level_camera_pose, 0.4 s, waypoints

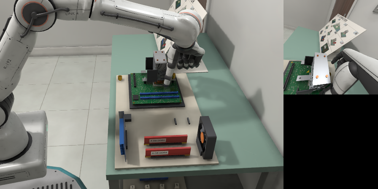R 127 574 944, -17 98 8, 44 0 90, 82, tips 21 -5 177, 21 135 178, 9 62 105, -14 57 94, -30 56 83. Base. Camera 644, 0 58 81, 100 0 0
R532643486483598508544500590082t500500500i500500500m500500500r500500500l500500500 B500500500

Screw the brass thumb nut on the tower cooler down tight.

R532643486483598508543500590083i500502500l500499502
